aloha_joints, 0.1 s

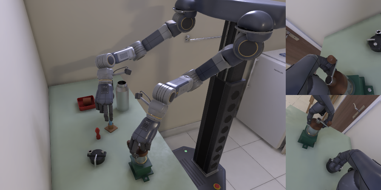R joints 15 60 -60 60 69 -66 -36, 595 -7 1004, 0 0 -100, 41 91 0, 54, tips 15 12 124, 24 81 125, 6 82 126, -10 40 66, -21 39 60. L joints -53 43 75 93 -40 -66 -5, 547 213 969, -1 0 -100, -92 -39 1, 48, tips 15 -15 124, 24 -78 125, 6 -78 125, -10 -41 57, -22 -42 52. Torso joints 701. Base. Camera 796 709 1575, -38 -75 -54, -89 45 1
[-0.930, 0.757, 1.312, 1.622, -0.693, -1.149, -0.088, 0.50, 0.015, -0.015, 0.124, 0.024, -0.078, 0.125, 0.006, -0.078, 0.125, -0.010, -0.041, 0.057, -0.022, -0.042, 0.052, 0.264, 1.044, -1.039, 1.042, 1.212, -1.152, -0.625, 0.56, 0.015, 0.012, 0.124, 0.024, 0.081, 0.125, 0.006, 0.082, 0.126, -0.010, 0.040, 0.066, -0.021, 0.039, 0.060, 0.701, 0.000, 0.000, 0.000]

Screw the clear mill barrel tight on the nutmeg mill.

[-0.771, 0.696, 1.242, 1.630, -0.302, -1.306, -0.632, 0.35, 0.016, -0.044, 0.117, 0.023, -0.063, 0.122, 0.005, -0.063, 0.121, -0.011, -0.042, 0.057, -0.022, -0.042, 0.051, 0.264, 1.045, -1.039, 1.041, 1.212, -1.152, -0.626, 0.56, 0.015, 0.013, 0.124, 0.024, 0.081, 0.125, 0.006, 0.082, 0.125, -0.010, 0.040, 0.065, -0.021, 0.039, 0.060, 0.701, 0.000, 0.000, 0.000]
